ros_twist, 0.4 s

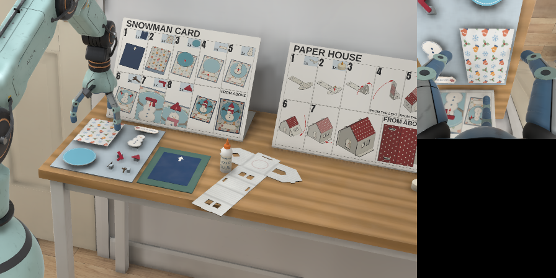R 550 223 61, 0 0 -100, 16 99 0, 132, tips 0 -74 146, 64 37 147, -64 37 147. Base. Camera -719 -980 1014, 72 47 -50, 57 -82 5

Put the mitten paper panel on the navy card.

twist: {linear: {x: 0.002, y: -0.001, z: -0.036}, angular: {x: 0.00, y: -0.01, z: -0.02}}
gripper: {position: 0.132}
thumb: {thumb_x: 0.000, thumb_y: 0.000, thumb_z: 0.000}
index: {index_x: 0.000, index_y: 0.000, index_z: 0.000}
middle: {middle_x: 0.000, middle_y: 0.000, middle_z: 0.000}
cmd_vel: {linear: {x: 0.000, y: 0.000}, angular: {z: 0.000}}
